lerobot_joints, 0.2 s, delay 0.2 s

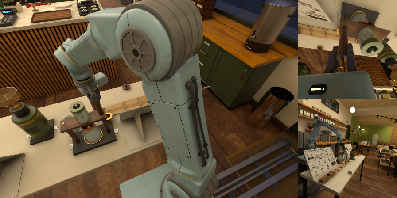R joints -23 16 7 105 -21 68 -13, 453 215 274, 1 1 -100, -42 91 0, 20. Torso joints 459. Base. Camera 13 154 697, 62 -26 -74, -38 -92 0
{"j1.pos": -23.2, "j2.pos": 16.2, "j3.pos": 6.7, "j4.pos": 105.2, "j5.pos": -20.9, "j6.pos": 68.3, "j7.pos": -13.0, "grip.pos": 28, "t1.pos": 458.7, "forward.pos": 0.0, "left.pos": 0.0, "turn_left.pos": 0.0}

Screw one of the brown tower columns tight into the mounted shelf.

{"j1.pos": -29.7, "j2.pos": 17.4, "j3.pos": -2.2, "j4.pos": 103.2, "j5.pos": -18.4, "j6.pos": 70.3, "j7.pos": 32.1, "grip.pos": 0, "t1.pos": 458.8, "forward.pos": 0.0, "left.pos": 0.0, "turn_left.pos": 0.0}
